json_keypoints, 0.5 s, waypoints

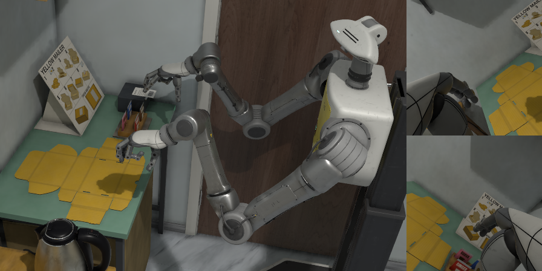R 671 -234 240, 25 0 -97, 97 0 25, 104, tips 9 -10 133, 26 112 135, 6 113 135, -11 43 71. L 660 165 243, 24 1 -97, -97 0 -24, 69, tips 12 -9 134, 26 -94 136, 6 -94 135, -11 -44 71. Base. Camera 322 1508 1347, 9 -81 -58, -98 -16 8
{"right": {"points": [641.1, -233.9, 356.3, 610.8, -233.8, 224.7, 730.7, -233.7, 255.3], "thumb": [8.7, -10.2, 133.0], "index": [25.9, 112.2, 134.9], "middle": [6.4, 112.7, 135.3], "ring": [-10.8, 43.1, 71.1]}, "left": {"points": [631.2, 164.1, 359.1, 617.3, 165.3, 231.9, 703.4, 165.1, 253.5], "thumb": [11.7, -8.6, 134.1], "index": [25.7, -93.5, 135.8], "middle": [6.4, -93.6, 135.3], "ring": [-11.2, -43.7, 71.4]}, "base": [0.0, 0.0, 0.000]}

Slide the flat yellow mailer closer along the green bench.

{"right": {"points": [642.7, -226.4, 357.0, 612.1, -227.4, 225.5, 732.1, -227.0, 255.8], "thumb": [8.8, -9.9, 133.1], "middle": [6.5, 112.7, 135.4]}, "left": {"points": [632.7, 171.3, 357.0, 618.5, 171.7, 229.8, 704.8, 171.6, 251.2], "thumb": [11.3, -8.4, 134.1], "index": [25.7, -93.4, 135.8], "middle": [6.4, -93.7, 135.3], "ring": [-11.1, -43.1, 70.8]}, "base": [38.9, 110.8, 0.000]}
